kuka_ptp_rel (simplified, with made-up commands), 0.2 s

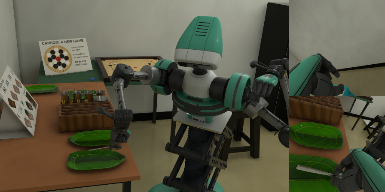R joints 121 19 -116 65 110 -110 -153, 581 -197 79, 22 -23 -95, -94 -33 -14, 0, tips 15 37 124, 16 57 126, 6 44 69, -9 41 61, -21 40 56. L joints 40 59 49 140 86 -105 24, 370 330 350, 47 -9 -88, -87 14 -48, 8, tips 15 -30 125, 15 -63 126, 7 -44 74, -10 -40 66, -21 -39 59. Torso joints 132. Base. Camera 1611 545 816, -81 -46 -36, -51 86 4

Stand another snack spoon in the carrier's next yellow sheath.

R: PTP_REL {A1 1.64, A2 6.34, A3 4.66, A4 4.03, A5 6.32, A6 1.32, A7 8.92}
L: PTP_REL {A1 -0.02, A2 -0.04, A3 0.03, A4 -0.02, A5 -0.02, A6 -0.01, A7 -0.05}
L: GRIP(8.5)
